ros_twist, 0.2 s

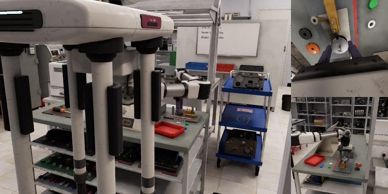R 809 -72 56, 0 -1 -100, -100 2 0, 53. Base. Camera -631 -473 514, 89 39 -25, 41 -91 1

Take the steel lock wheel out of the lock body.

twist: {linear: {x: 0.001, y: 0.000, z: 0.120}, angular: {x: 0.00, y: 0.00, z: 0.00}}
gripper: {position: 0.043}
cmd_vel: {linear: {x: 0.000, y: 0.000}, angular: {z: 0.00}}
